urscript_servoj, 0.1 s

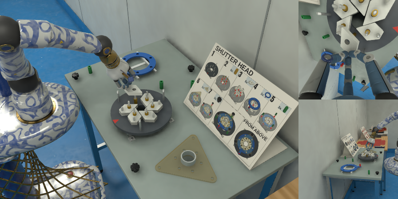R joints 91 31 89 132 -34 33 -154, 443 -34 147, 32 20 -92, -94 15 -30, 2, tips 0 -8 146, 8 5 146, -9 5 146. Torso joints 534. Base. Camera 278 -1025 994, 18 70 -69, 96 -29 -4
servoj([1.5807, 0.5471, 1.5579, 2.2956, -0.5878, 0.5789, -2.6813])
rq_move(251)
set_thumb([0.000, -0.008, 0.146])
set_index([0.008, 0.005, 0.146])
set_middle([-0.009, 0.005, 0.146])
set_torso([0.534])
set_base([0.000, 0.000, 0.0000])

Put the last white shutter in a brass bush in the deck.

servoj([1.6339, 0.5785, 1.5828, 2.3403, -0.6415, 0.5107, -2.6530])
rq_move(255)
set_thumb([0.000, 0.000, 0.141])
set_index([-0.004, -0.003, 0.138])
set_middle([0.003, -0.002, 0.139])
set_base([0.000, 0.000, -0.0003])
